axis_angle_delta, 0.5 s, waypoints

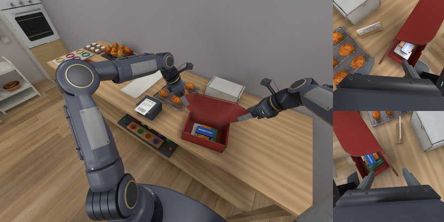R 561 -151 1045, 18 45 -88, 89 -46 -5, 80. L 559 141 1045, 18 -44 -88, -88 -47 5, 80. Base. Camera 46 30 1527, 61 25 -75, 38 -93 0

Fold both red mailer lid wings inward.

right position: -0.8 0.0 0.0; rotation: 0.01 -1.00 -0.01 2.1; gripper: 4.0
left position: -0.7 -0.1 0.0; rotation: 0.02 -1.00 -0.01 2.1; gripper: 4.0
base: 0.0 0.0 0.0
